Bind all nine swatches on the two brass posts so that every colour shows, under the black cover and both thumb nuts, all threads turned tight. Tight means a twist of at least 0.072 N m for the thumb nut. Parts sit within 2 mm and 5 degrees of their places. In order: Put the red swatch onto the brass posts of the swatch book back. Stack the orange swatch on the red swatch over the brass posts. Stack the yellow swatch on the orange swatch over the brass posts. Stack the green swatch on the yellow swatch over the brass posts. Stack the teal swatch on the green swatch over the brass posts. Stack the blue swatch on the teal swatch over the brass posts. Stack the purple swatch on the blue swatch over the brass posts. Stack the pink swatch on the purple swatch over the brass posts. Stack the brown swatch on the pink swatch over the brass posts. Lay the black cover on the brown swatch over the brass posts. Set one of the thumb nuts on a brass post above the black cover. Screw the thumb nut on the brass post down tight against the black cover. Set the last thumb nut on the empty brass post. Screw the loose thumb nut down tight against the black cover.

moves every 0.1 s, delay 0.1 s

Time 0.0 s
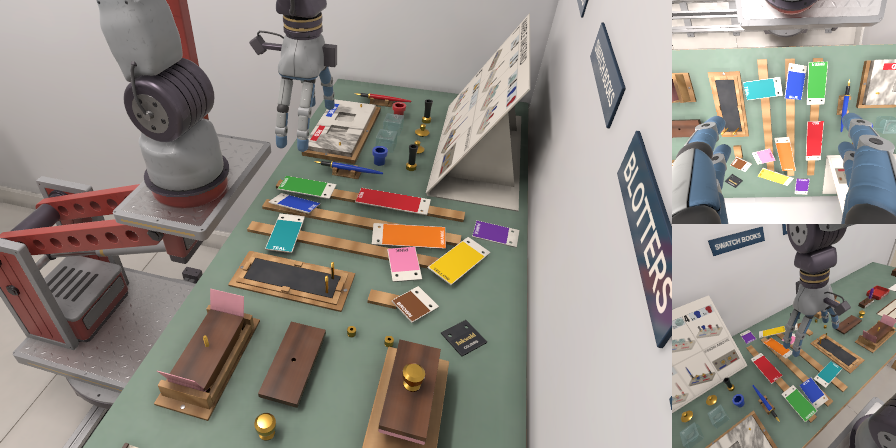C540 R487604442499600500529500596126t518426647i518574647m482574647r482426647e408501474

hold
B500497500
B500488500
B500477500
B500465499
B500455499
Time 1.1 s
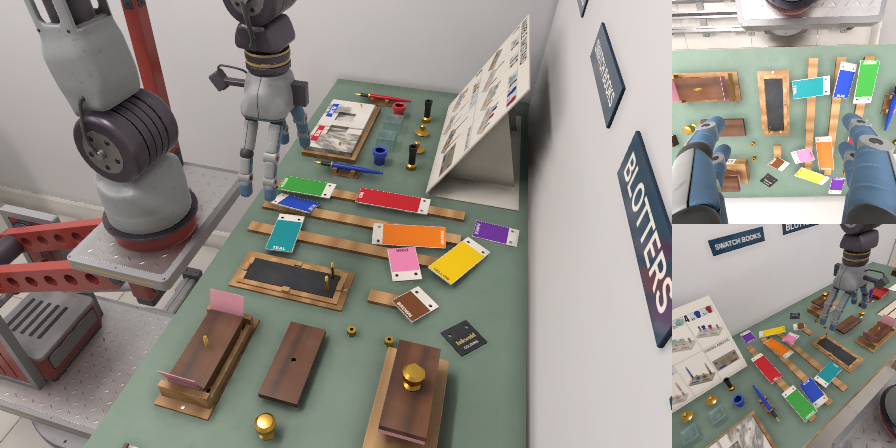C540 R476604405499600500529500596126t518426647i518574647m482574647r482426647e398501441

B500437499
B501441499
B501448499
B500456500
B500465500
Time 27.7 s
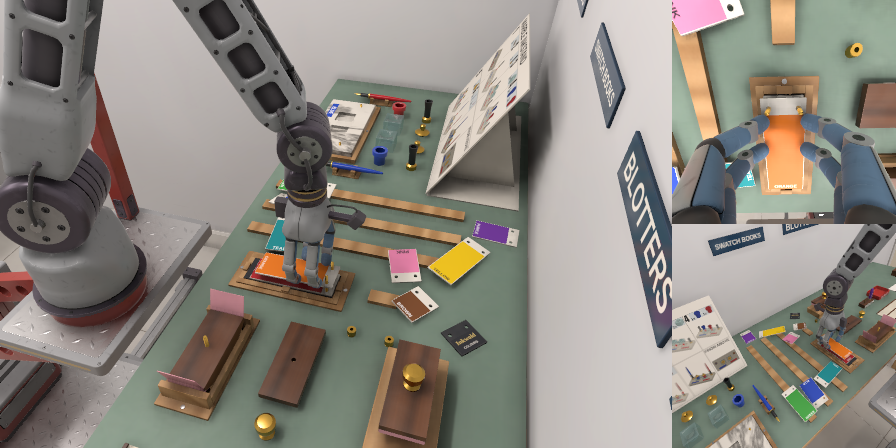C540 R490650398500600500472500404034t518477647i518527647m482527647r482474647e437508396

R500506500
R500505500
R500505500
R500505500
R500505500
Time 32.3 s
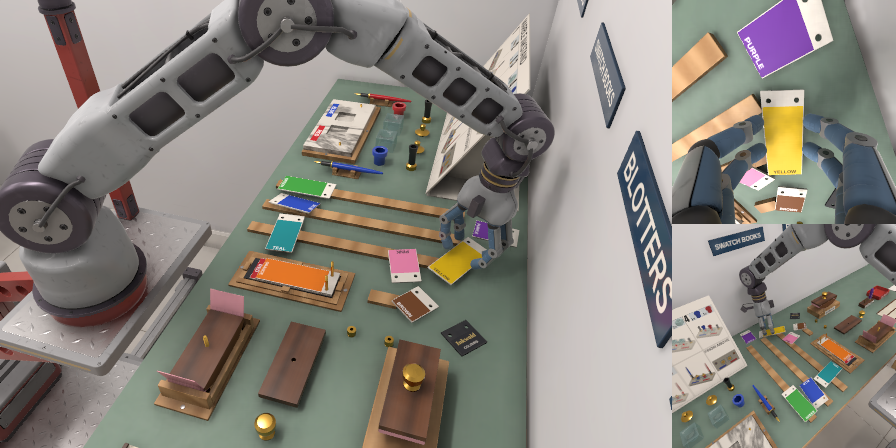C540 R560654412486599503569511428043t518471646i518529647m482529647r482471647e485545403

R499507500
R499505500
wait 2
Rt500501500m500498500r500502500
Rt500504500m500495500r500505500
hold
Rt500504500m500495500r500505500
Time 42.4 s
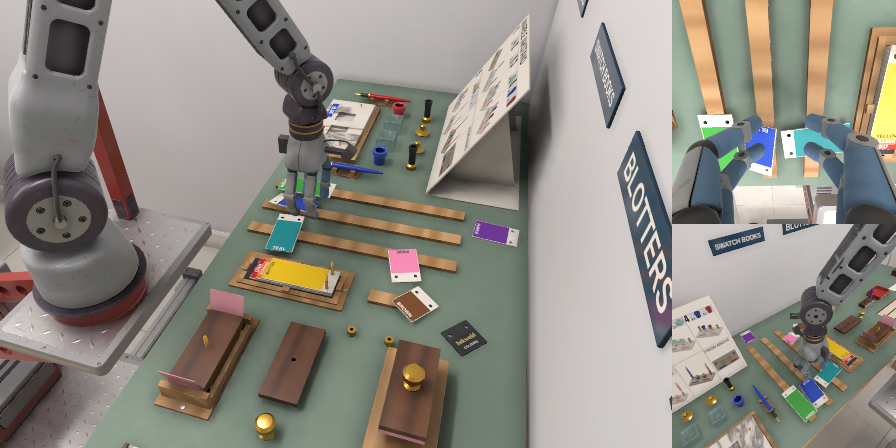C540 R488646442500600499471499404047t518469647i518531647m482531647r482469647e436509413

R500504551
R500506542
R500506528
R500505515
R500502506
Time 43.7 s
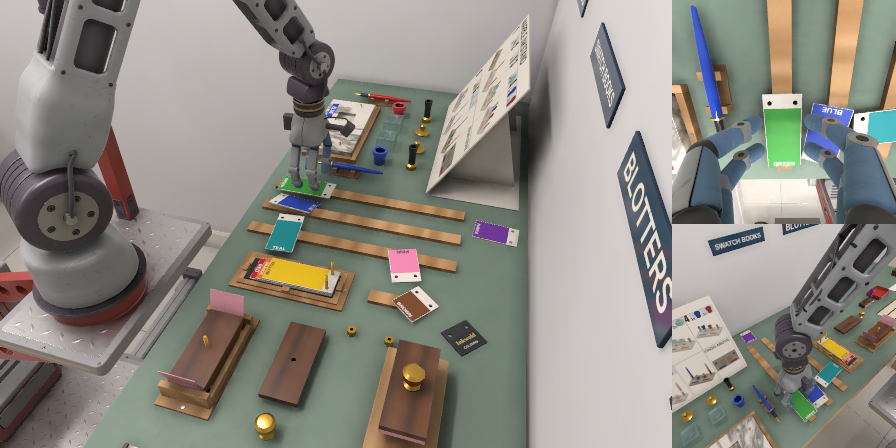C540 R488650466500600500471500404046t518469647i518531647m482531647r482469647e440515427

R500505501t500503499i500496499m500496499r500504499
R500506501t500499500i500502500m500501500r500498500
R500507500
R500508500t500499501
R500508500
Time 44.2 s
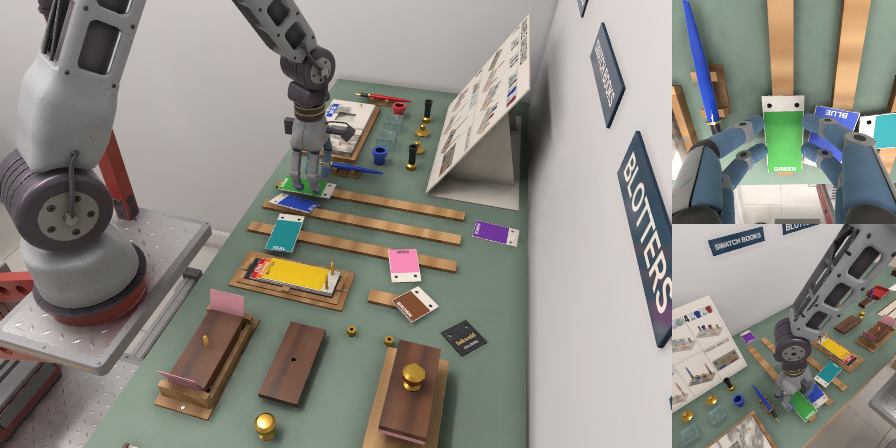C540 R489653466500600500471500404041t518471646i518528646m482528646r482471646e441516428

R500507500
R500504500
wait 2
R500501500t500504499i500497500m500498500r500503500
Rt500506499i500495500m500496500r500504500
hold
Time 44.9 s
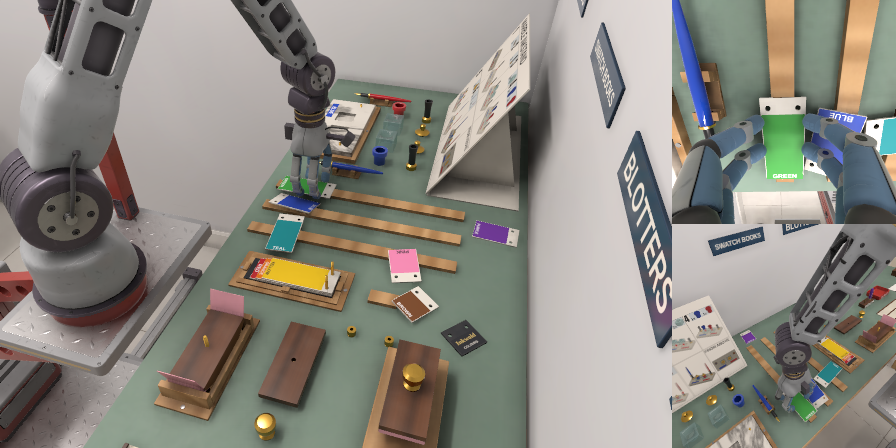C540 R488655466500600500471500404042t518471647i518529646m482528646r482471646e443517429

Rt500504500i500495500r500504500
Rt500504500i500495500m500496500r500505500
Rt500499500i500495500m500496500r500499500
Rt500502499i500496499r500504499
Rt500506498i500491497m500491498r500509498
Rt500510497i500486495m500487496r500515496
Ri500486496
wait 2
R500498498
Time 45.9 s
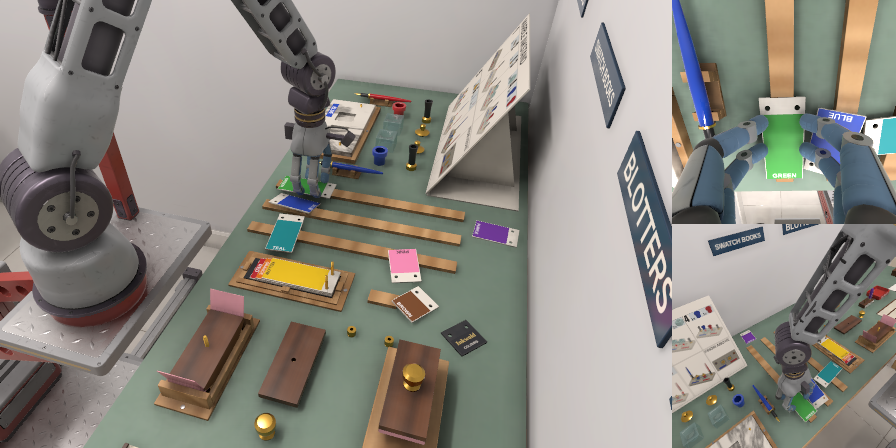C540 R488655466500600500471500404034t518475646i518526647m482526646r482472646e443517429

R500492493
R500479482
R499468471
R498468458
R498476448
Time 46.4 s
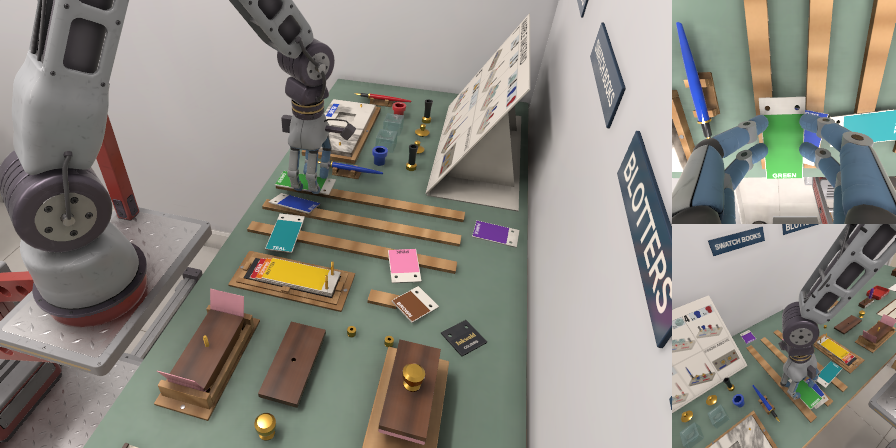C540 R488645456500600500471500404034t518475646i518526647m482526646r482472646e438512422

R498486443499500500500
R498495442
R498500441499500499500
R498501441
R498501443
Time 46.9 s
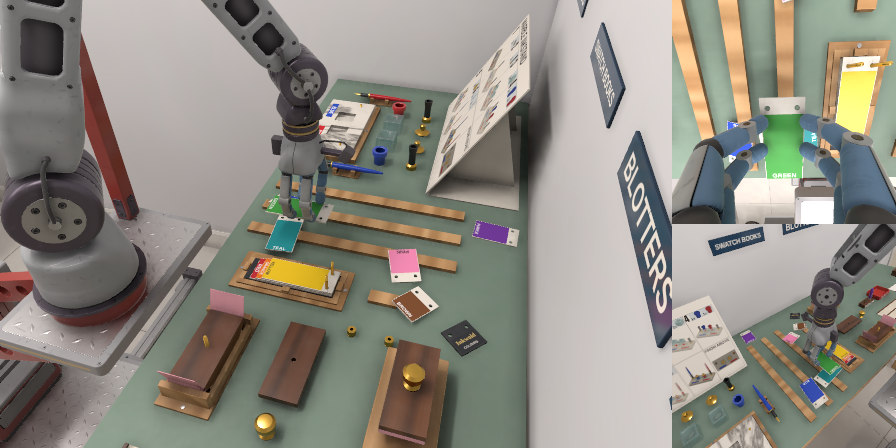C540 R487640425501600500471501404034t518475646i518526647m482526646r482472646e428505405

R499502446
R499505454
R499507464498500500500
R500506477
R500504489
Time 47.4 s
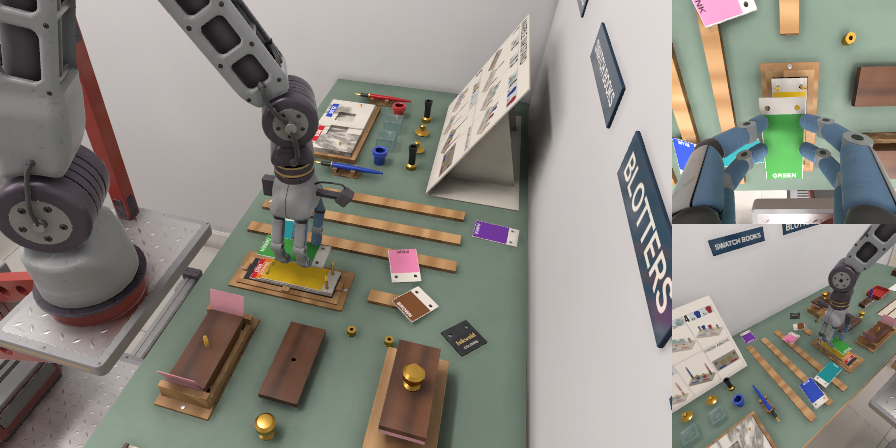C540 R485642400501600500471500404034t518475646i518526647m482526646r482472646e426504396

R500503496
hold
hold
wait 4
R501500500
R503500500
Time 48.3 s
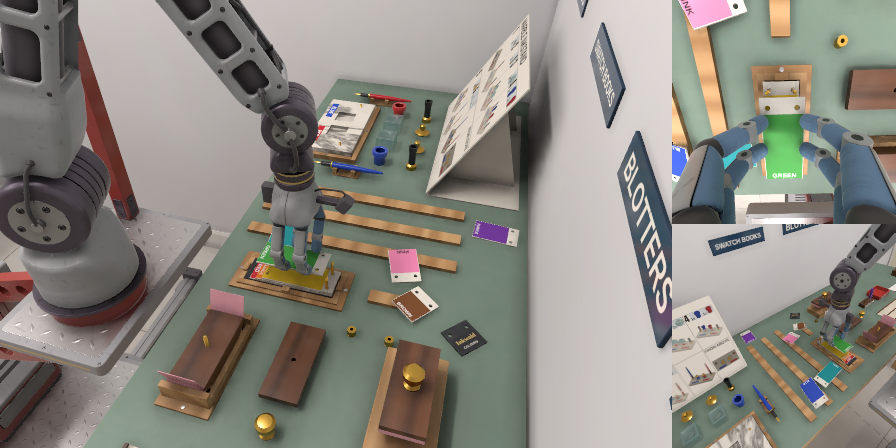C540 R485643399501600499471499404034t518475646i518526647m482526646r482472646e427504395

R504500499
R504501499
R505501499
R505501499
R504501499
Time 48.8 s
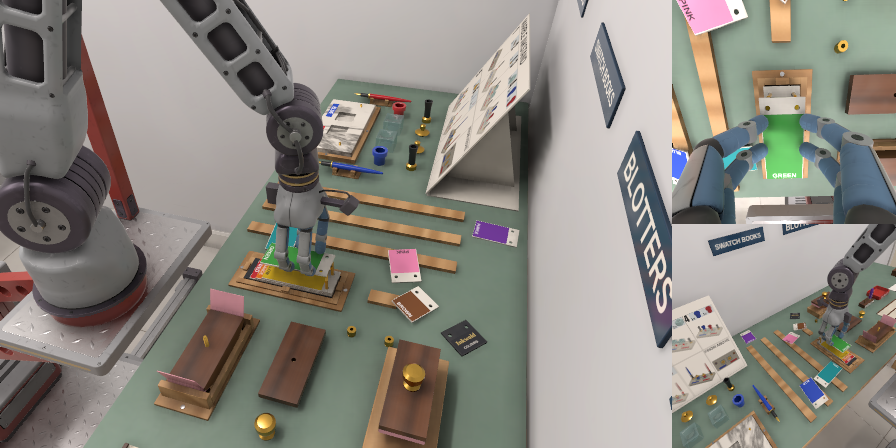C540 R487643398501600499471499404034t518475646i518526647m482526646r482472646e429505395

R504502499
R503503499501500500500
R501504500
R500505500
R500505500
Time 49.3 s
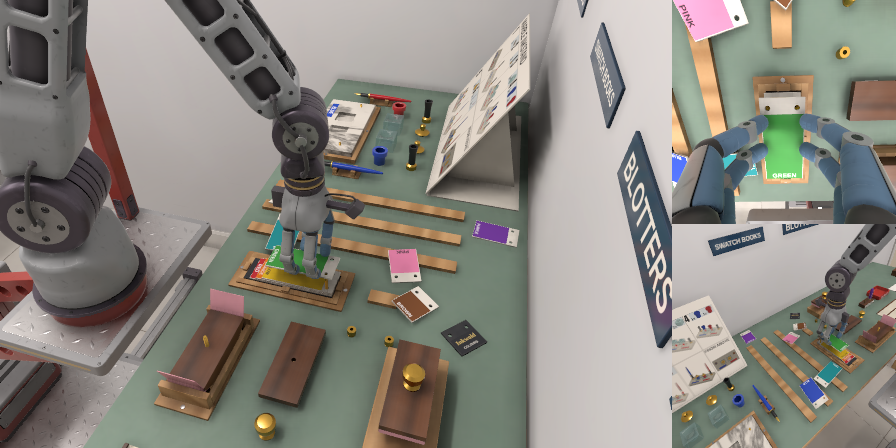C540 R489645398501600500471500404034t518475646i518526647m482526646r482472646e432506395

R500505500
R500505501
R500504500
R500502499
R500501499
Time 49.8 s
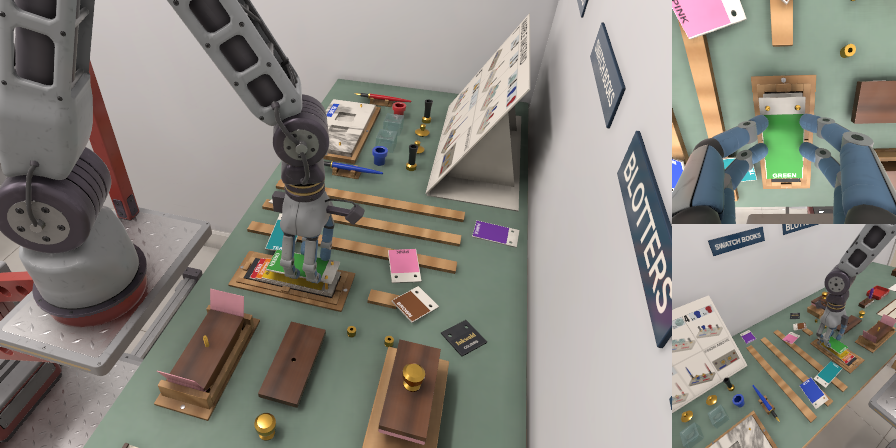C540 R489647398501600500471500404034t518475646i518526647m482526646r482472646e434506395

R500501501
R500501501
R500502500
R500503500
R500504500
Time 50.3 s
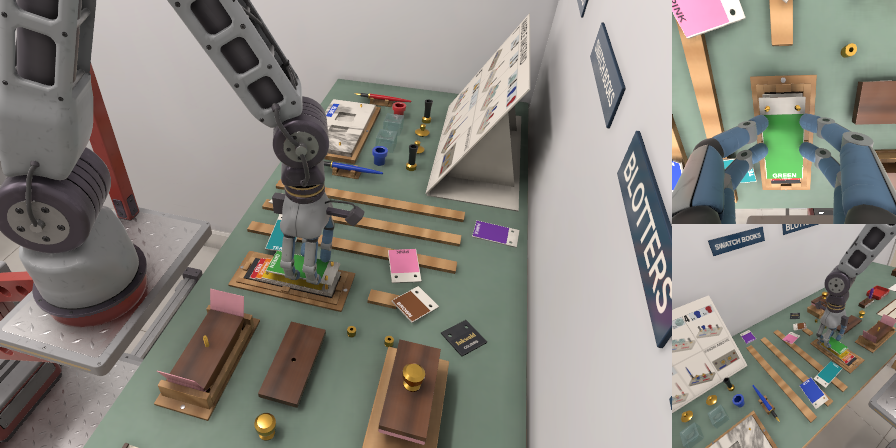C540 R489648398501600500471500404034t518475646i518526647m482526646r482472646e435507395

R500504500
R500505500
R500505500
R500505500
R500504500
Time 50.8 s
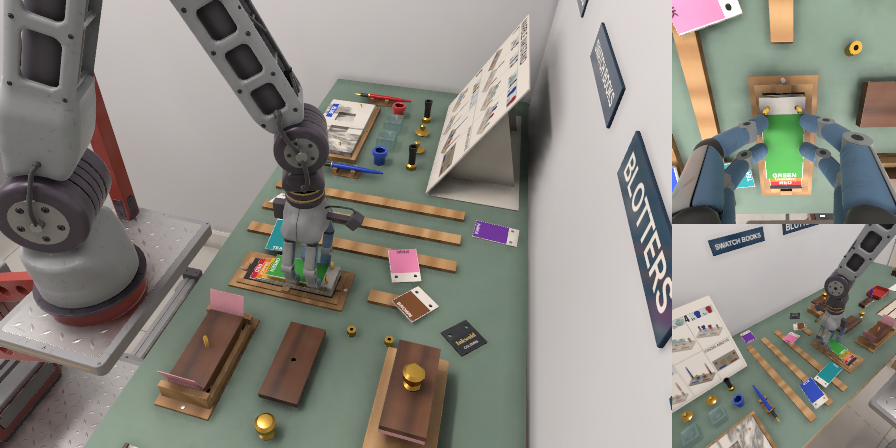C540 R489650398501600500471500404034t518475646i518526647m482526646r482472646e437508395

R500505500
R500504500
hold
hold
Rt500508498i500487497m500488497r500513497
Rt500503499i500494498m500494498r500507498
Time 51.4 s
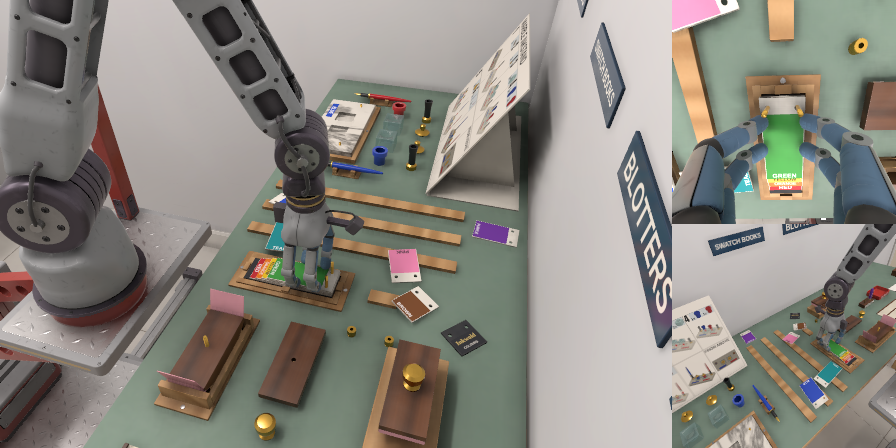C540 R489652398501600500471500404034t518475646i518526647m482526646r482472646e439508395

Rt500497500i500501500m500501500r500501500
Rt500495500i500504500m500504500r500498500
hold
Rm500504500
hold
Rm500501500r500498500
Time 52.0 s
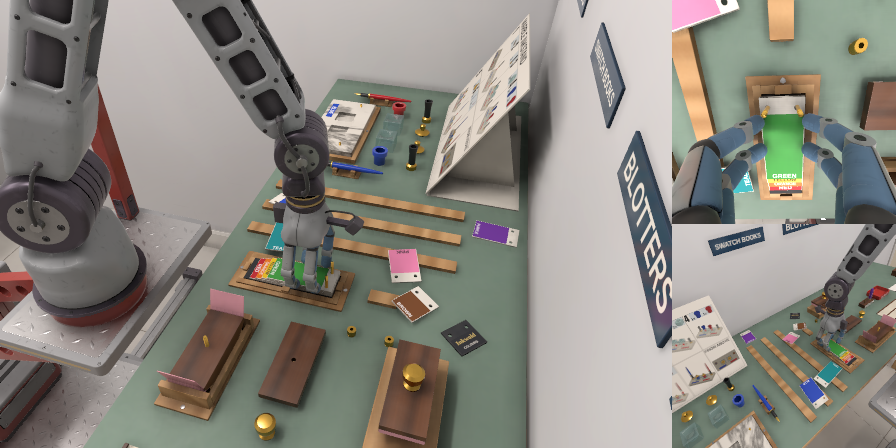C540 R489652398501600500471500404043t518471646i518529647m482529646r482471646e439508395

R500498500500499500500
R499495502500497500500m500499500r500500501
R497491507500490500500r500501500
R494487515499479500500r500501500
R491487523499468500500
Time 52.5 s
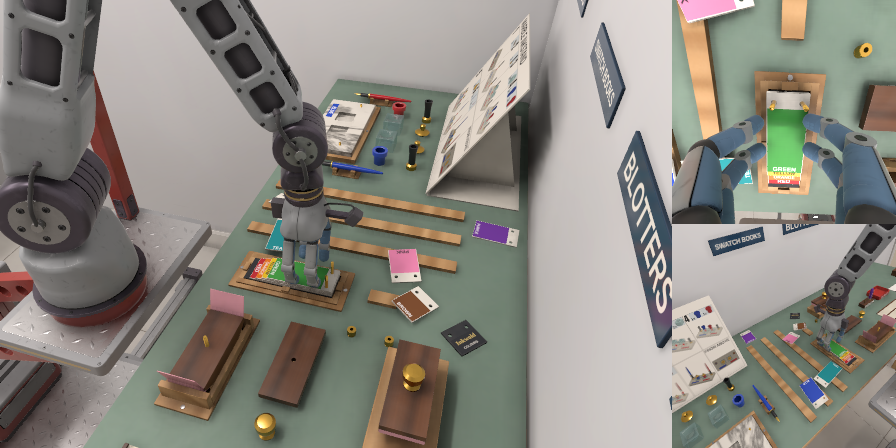C540 R488649400501600500482500402043t518471646i518529647m482529646r482470647e437507396

R489493529500458500500
R487498533500452500500
R486500536500449500500
R486500536500448501500
R486501535500449501500
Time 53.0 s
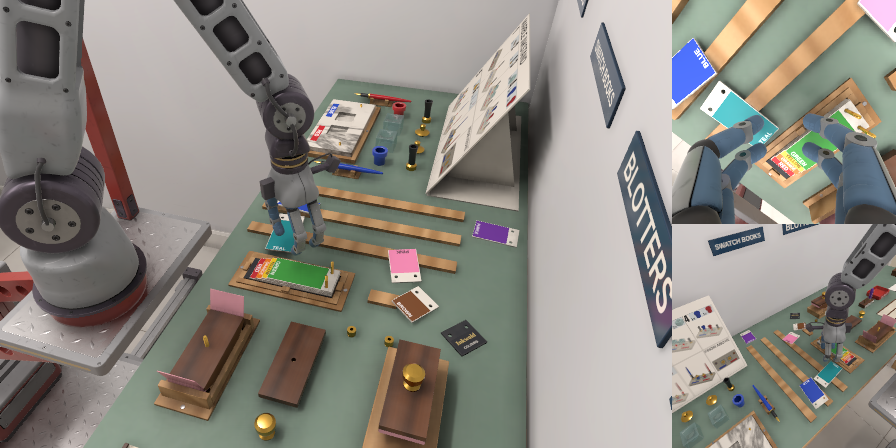C540 R482647417501600500562499421043t518470646i518529647m482529646r482471647e430505402

R487503531500455500500
R490506526500464500500
R494507518500475500500
R497506510501486500500
R498503504501494501500
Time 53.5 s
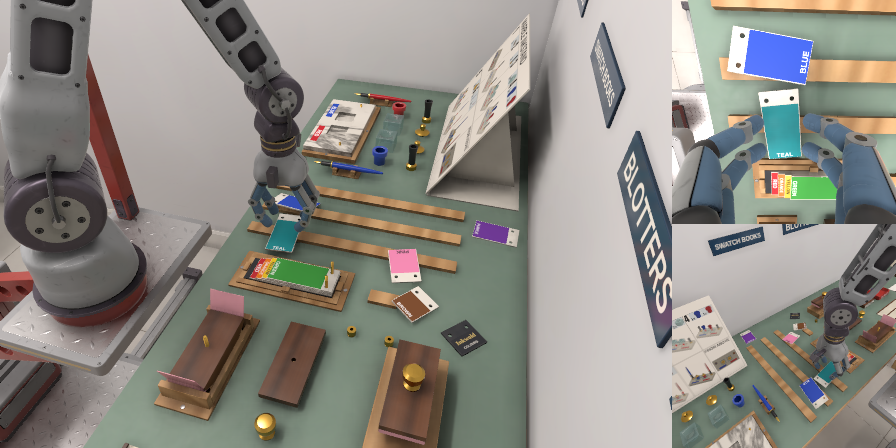C540 R477649431501600500598499478043t518470646i518529647m482529646r482471647e430506408

R499501501500498501500
hold
hold
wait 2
R501502500
R501504500
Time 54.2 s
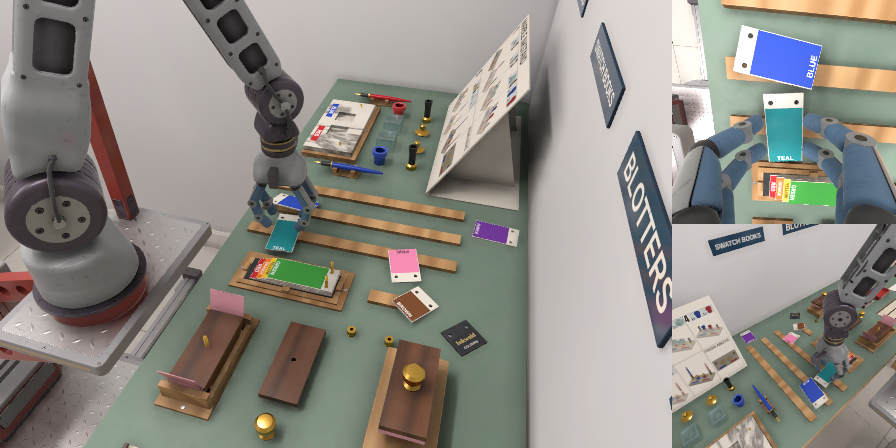C540 R476650432500600500598500481043t518470646i518529647m482529646r482471647e431507409

R501506500500499500500
R500508500
R500509500
R500508500
R500507500
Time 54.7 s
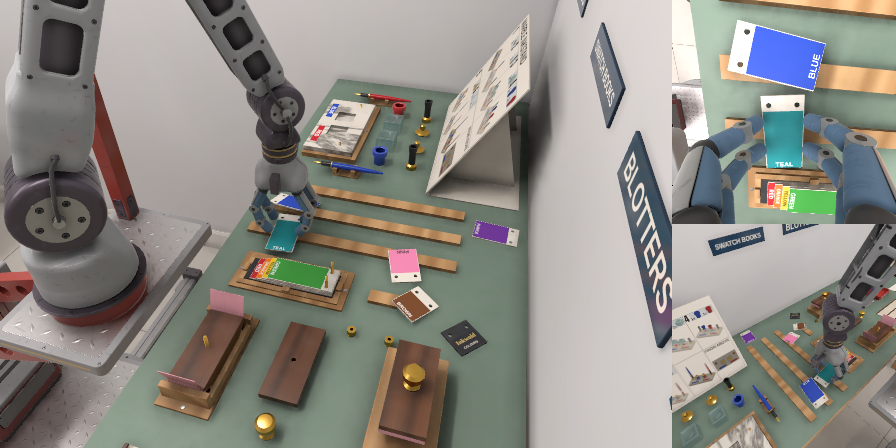C540 R477653432500600500598500482043t518470646i518529647m482529646r482471647e434508411

R500505500
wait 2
Rt500503500i500496500m500497500r500503500
Rt500505500i500495500m500496500r500504500
Ri500499500m500496500
Rt500505500m500495500r500504500
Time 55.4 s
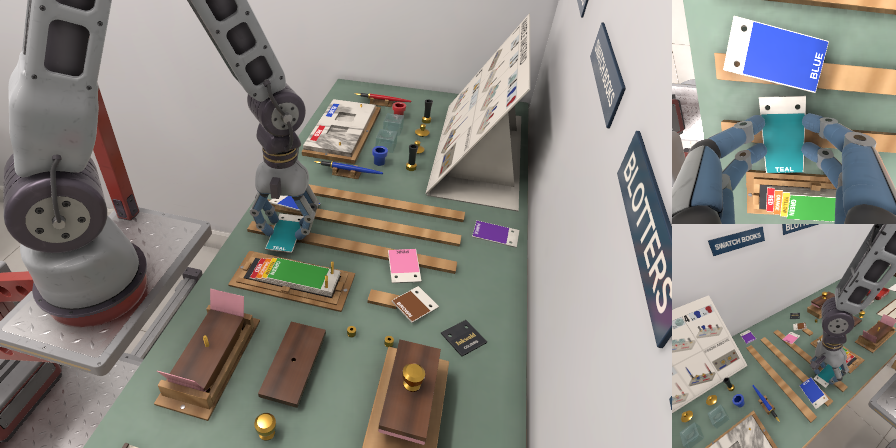C540 R477655432500600500598500482040t518472646i518528647m482528646r482471646e436509412

Rt500505500i500501500r500505500
R500502500t500505500m500495500
Rt500499500m500499500r500500501
Rt500503499i500494499m500494499r500505499
Rt500507498i500488497m500489497r500510497
Rt500510497i500485496m500485496r500514496
hold
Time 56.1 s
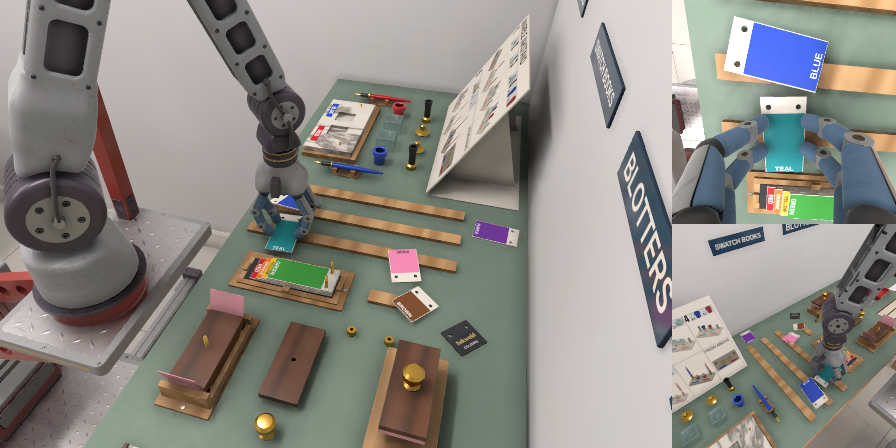C540 R477655432500600500598500482034t518476647i518527647m482526647r482473647e436509412

hold
R500498499500502499500
R501492496500506499500
R503479489501516500500
R505469482501526500500
R507468475501537500500
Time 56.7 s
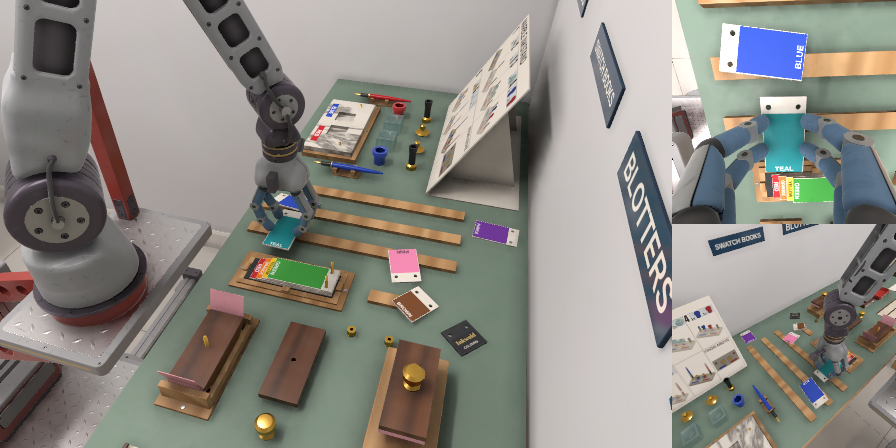C540 R477649428500600501594500465034t518476647i518527647m482526647r482473647e431507408

R509475469500545501500
R510486466500550501500
R510496466500551500500
R509501466500551500500
R508502467500548500500
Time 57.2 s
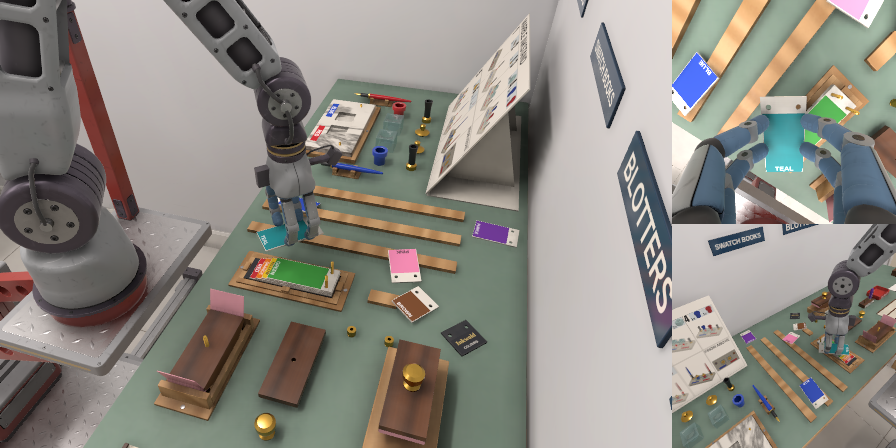C540 R482640411501600501533501406034t518476647i518527647m482526647r482473647e423503399

R508505472500541500500
R506507479499532500500
R504506487499520500500
R502504494500509499500
R501502498500503499500
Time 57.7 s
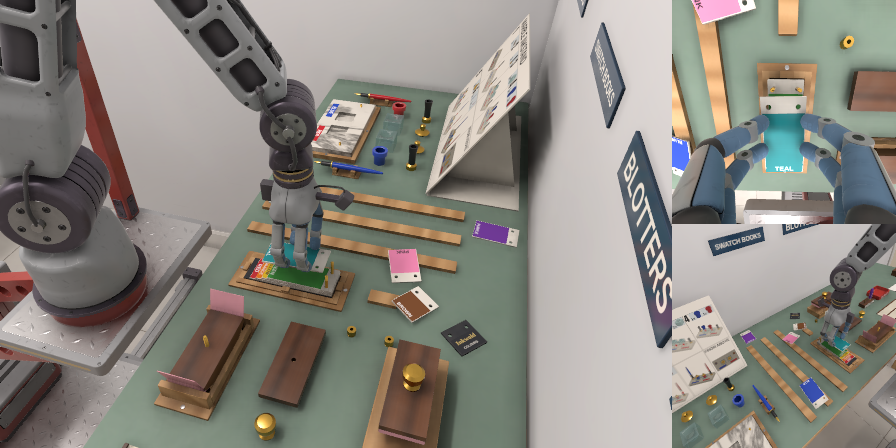C540 R485642399501600500474501404034t518476647i518527647m482526647r482473647e426504395

R500501500499501500500
hold
R500500500
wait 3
R501500500
R503501499
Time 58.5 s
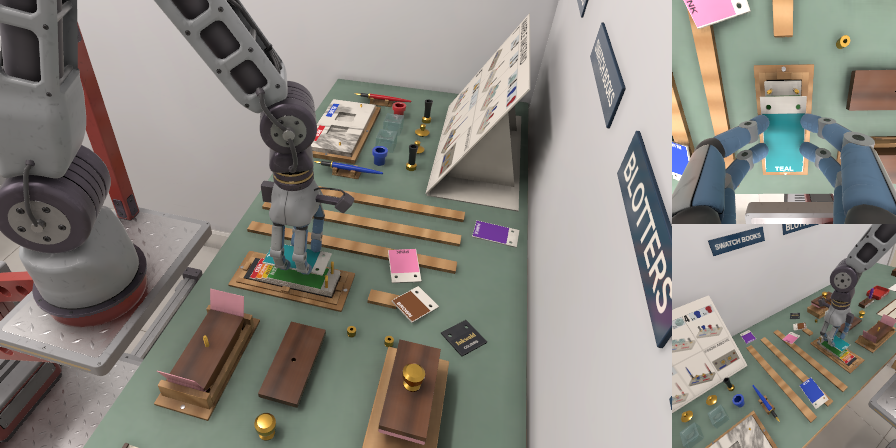C540 R485643399502600500472500404034t518476647i518527647m482526647r482473647e427504395

R504501499
R504501499
R504500499
R505501499
R505501499
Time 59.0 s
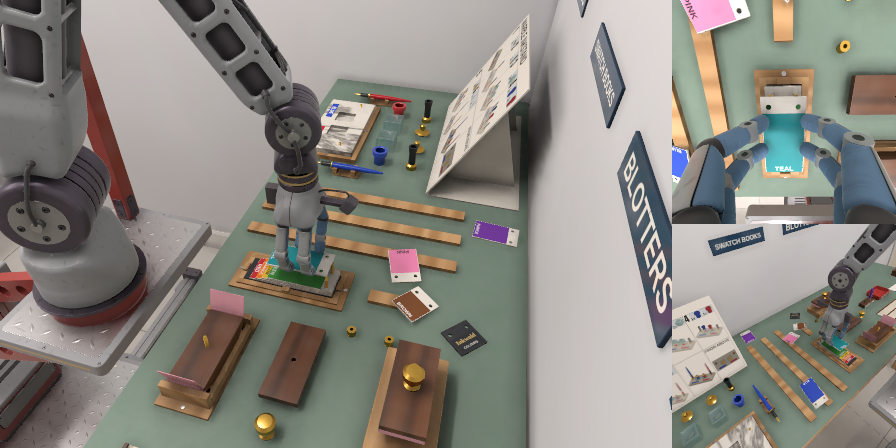C540 R487643398501600500472500404034t518476647i518527647m482526647r482473647e429505395

R504502499
R502503499
R501505499
R500505500
R500505500
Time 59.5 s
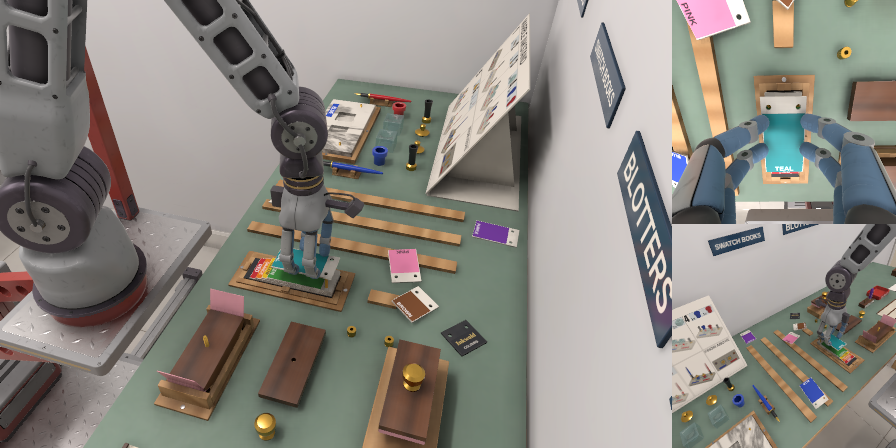C540 R489645398501600500472500404034t518476647i518527647m482526647r482473647e431505395

R500504500
R500505501
R500504500
R500503499
hold
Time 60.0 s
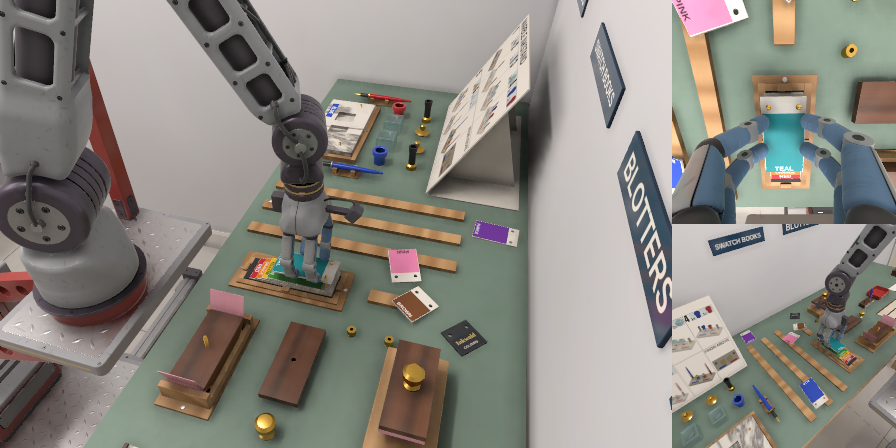C540 R489647398501600500472500404034t518476647i518527647m482526647r482473647e434506395

R500501501
R500501501
R500502500
R500502499
R500504500
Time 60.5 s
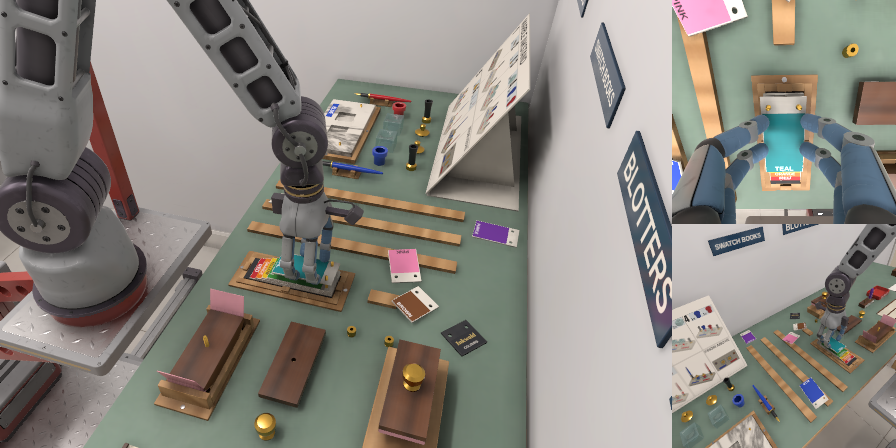C540 R489648398502600500472500404034t518476647i518527647m482526647r482473647e435507395

R500505500
R500505500
R500505500
R500506500
R500504500
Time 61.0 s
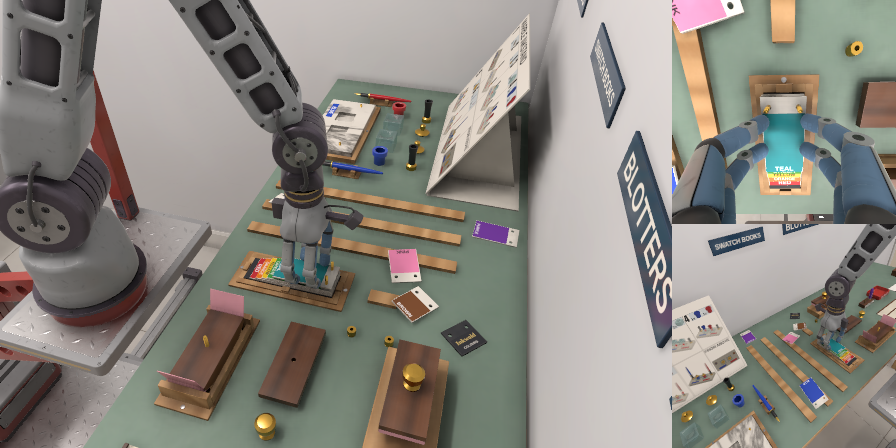C540 R489650398502600500472500404034t518476647i518527647m482526647r482473647e437507395

hold
R500501500
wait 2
Rt500508497i500488496m500487496r500513496
Rt500502498i500494498m500494498r500506498
Rt500495500i500502500m500502500r500499500
Rt500493500i500505500m500505500r500496500
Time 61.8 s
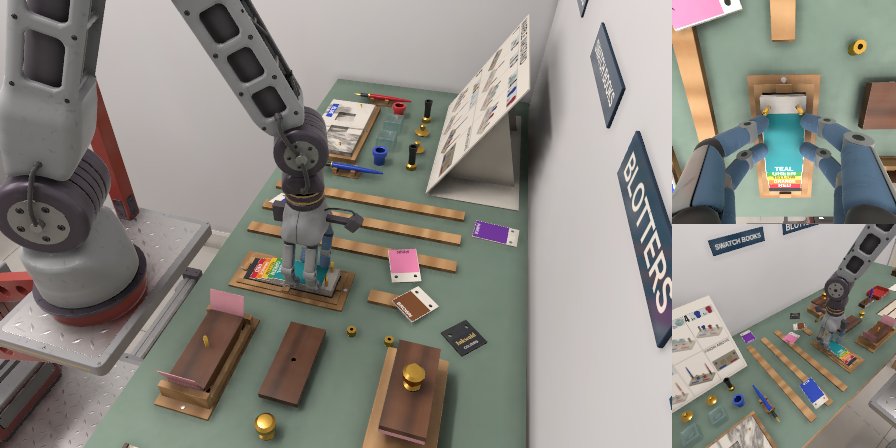C540 R489651398501600500472500404035t518476646i518526646m482526646r482473646e438508396

Rt500493501i500506500m500506500r500496500
Ri500504500m500507500r500495500
Rm500503500r500498500
Rm500500501
Rm500499500
Rm500499500
R500498500500499500500
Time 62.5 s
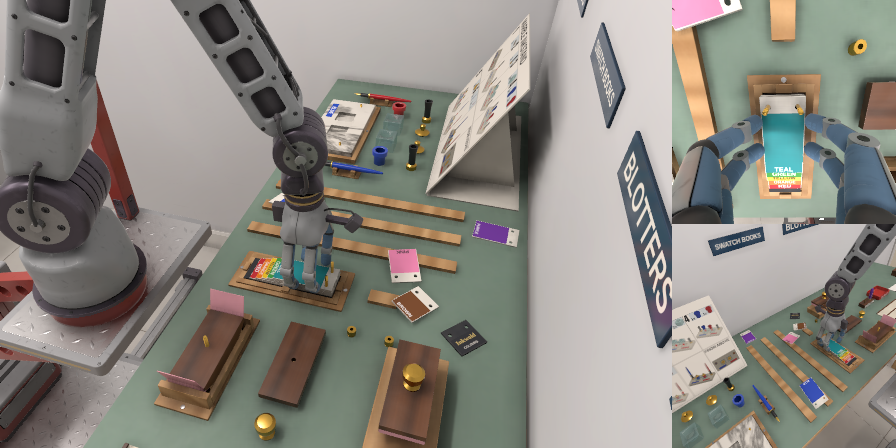C540 R489652398501600500472500404047t518469647i518531646m482532647r482468646e438508396

R500495500
R499489503500496500500
R499484507501490500500
R498485513502480501500
R496492520502469501500
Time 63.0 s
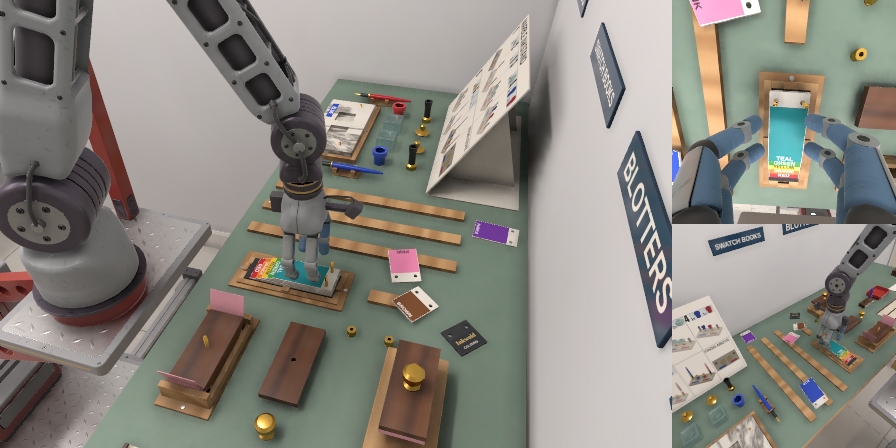C540 R489646400501600501484501401047t518469647i518531646m482531647r482468646e433506396

R495497527503459501500
R495499531503453502500
R495500533503450503500
R495500534503449504500
R495500534502449504500
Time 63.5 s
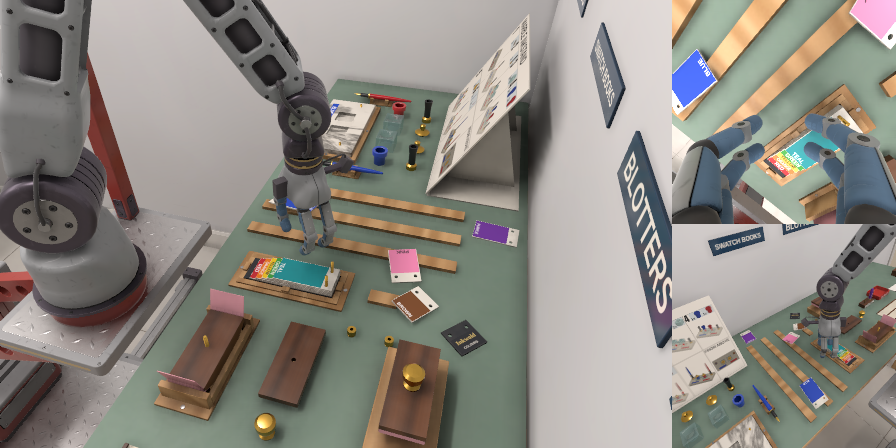C540 R486645416495600505561507421047t518469647i518531646m482531647r482468646e433506400

R495500534501449504500
R494501534500450504500
R494501534500450505500
R494502534499449504500
R494505535498449503500
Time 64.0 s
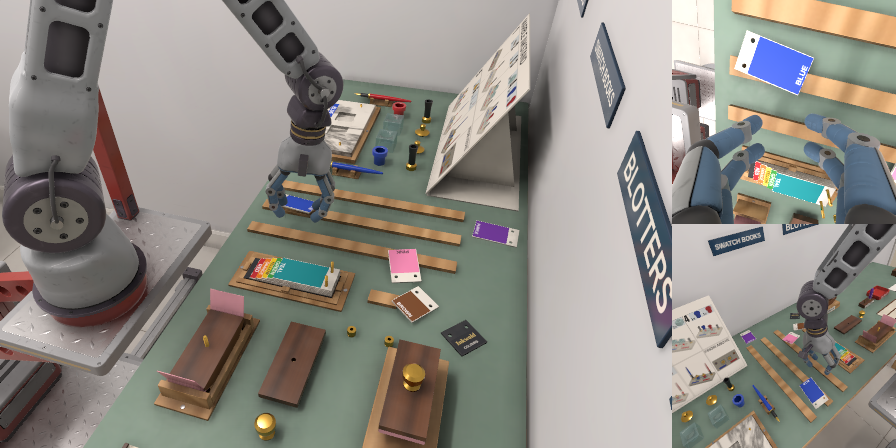C540 R483645434485599495599515505047t518469647i518531646m482531647r482468646e437509410

R494507535497450503500
R494509533497451503500
R494509530497456502500
R495507524497464501500
R497505517498475500500
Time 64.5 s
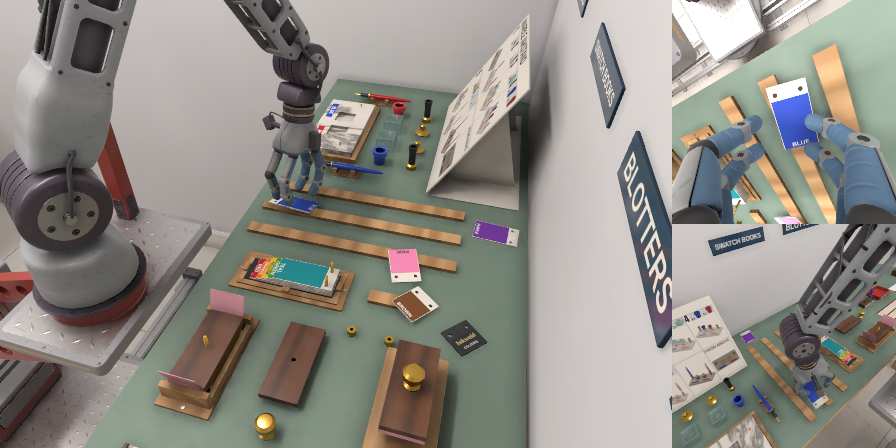C540 R480649452493597478558522579047t518469647i518531646m482531647r482468646e439514426

R498503509499487500500
R499502504500495500500
hold
hold
hold
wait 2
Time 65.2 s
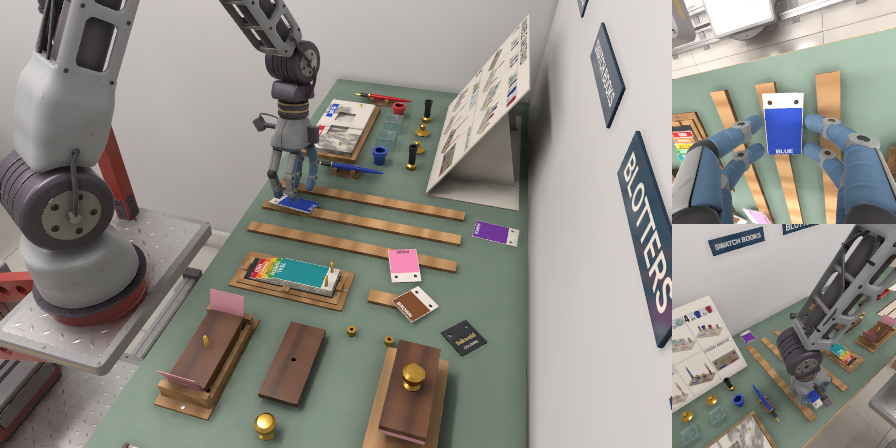C540 R480650455497597476543523587047t518469647i518531646m482531647r482468646e438515430

R501500499t500501500
R502501499501500501500t500505499i500494499m500494499r500506499
R502503498t500502500i500499500m500499500r500501500
R502504497500500501500t500502500i500498500m500498500r500502500
R502505497500500501500t500499501i500501501m500501501
R502506498t500499500
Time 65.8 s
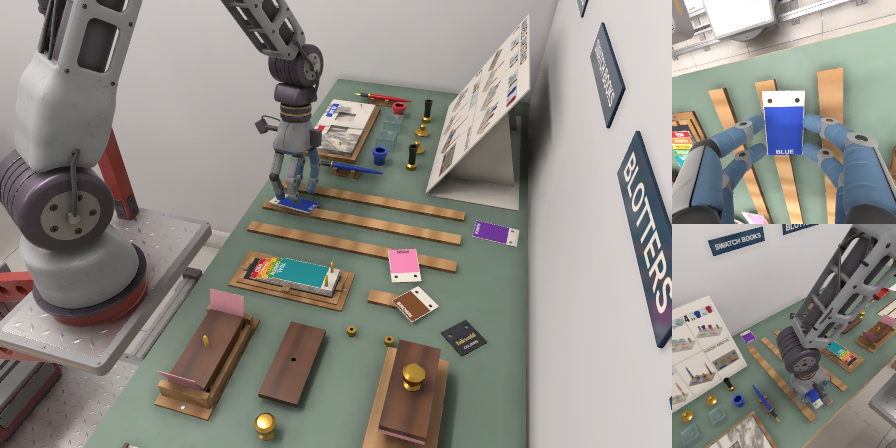C540 R480652454495597477542523588042t518472647i518529646m482529646r482471646e439515430

R500507498
R499508499
R500506499
R500504499
hold
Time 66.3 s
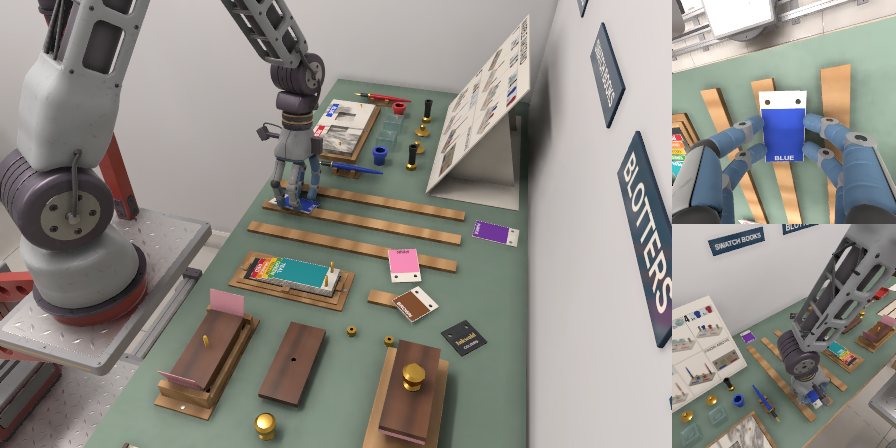C540 R481655453495597477542523588043t518470647i518530647m482530647r482471646e441517431

hold
Rt500502500m500497500
Rt500501500m500494500r500504501
hold
Rm500494499r500505500
Rt500499500m500493499r500506500
hold
Rt500501500i500499500m500499500r500502500
Rt500505499i500494499m500493498r500507498
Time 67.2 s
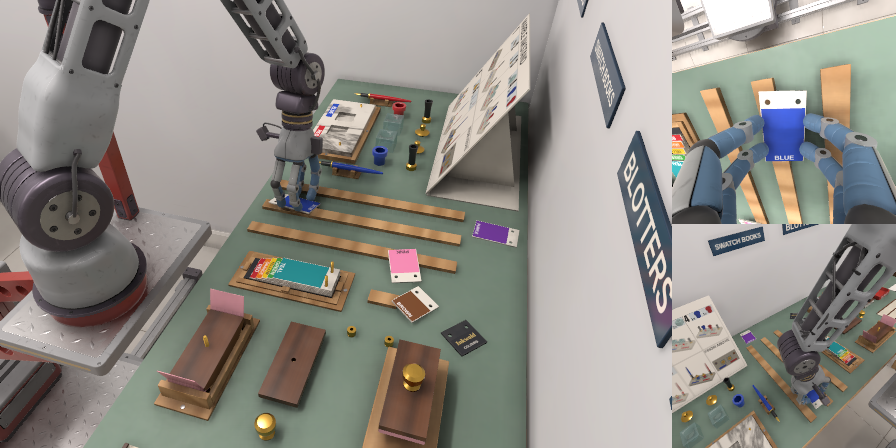C540 R481655453495597477542523588043t518470647i518530647m482526647r482473647e441517431

Rt500508498i500488497m500488496r500512496
Rt500509498i500485496m500484495r500516495
hold
Ri500489497
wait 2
R500497498500502501500
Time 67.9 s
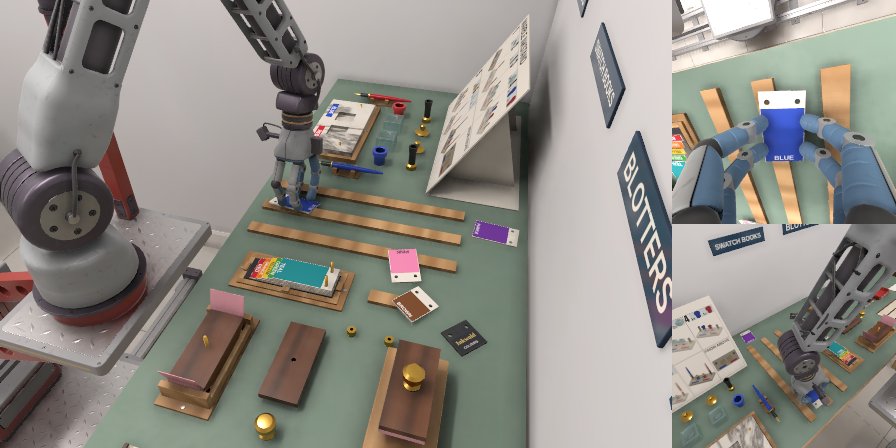C540 R481655453495597477542523588035t518475646i518526646m482526647r482473647e441517431

R500491496501506501500
R501479491501515500500
R501469484502524499500
R502468477503534498500
R503475472503542498500
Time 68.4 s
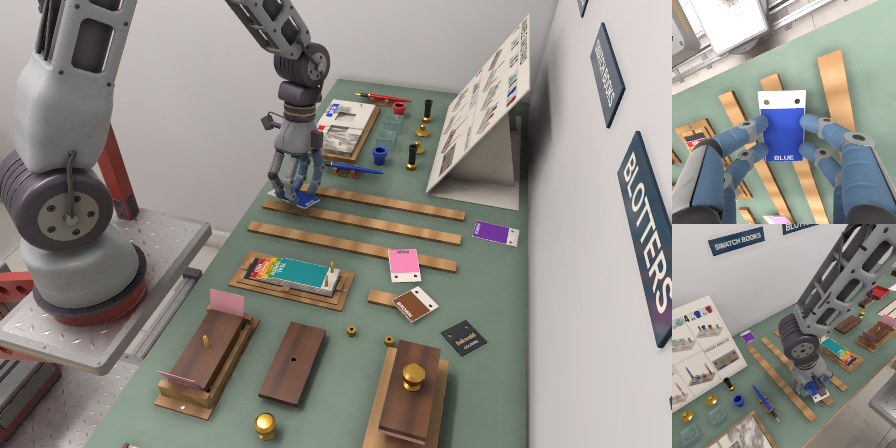C540 R481647449491598480560521577035t518475646i518526646m482526647r482473647e438513424

R503486470502546498500
R502495470502547498500
R502499470501548497500
R502500469501548497500
R502501469500547497500
